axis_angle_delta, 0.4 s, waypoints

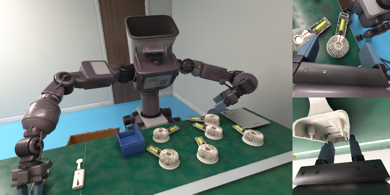R 817 -676 25, 57 -4 -82, 7 100 1, 36. L 601 238 126, -41 -67 -62, -85 52 0, 94. Camera 1324 -365 522, -91 23 -36, 27 96 -7

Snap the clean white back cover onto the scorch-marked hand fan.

right position: -1.0 2.7 7.5; rotation: 0.91 0.28 -0.31 12.2; gripper: 3.3
left position: 0.3 -1.3 2.7; rotation: 0.25 0.52 0.81 7.4; gripper: 6.4
